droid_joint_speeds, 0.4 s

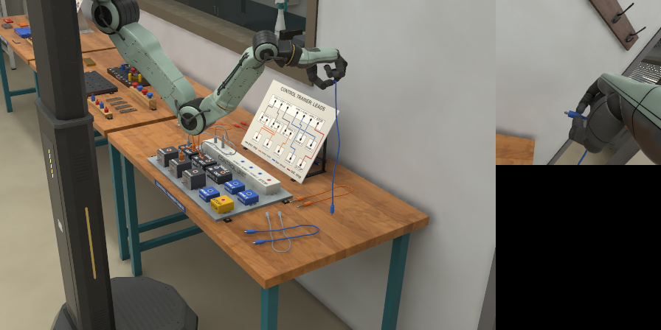R joints 59 39 105 38 -83 -22, 567 -498 495, 51 -16 -85, 80 -28 53, 0, tips 23 41 129, 25 66 131, 8 54 76, -13 52 68. Torso joints 695. Base. Camera -572 -1848 1078, 47 76 -44, 85 -52 1

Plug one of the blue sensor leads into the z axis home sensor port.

[-0.12, 0.18, -0.30, -0.02, -0.11, 0.00, 1.00, 0.000, 0.000, 0.000, 0.000, 0.000, 0.000, 0.000, 0.000, 0.000, 0.000, 0.000, 0.000, 0.000, 0.000, 0.000, 0.000]
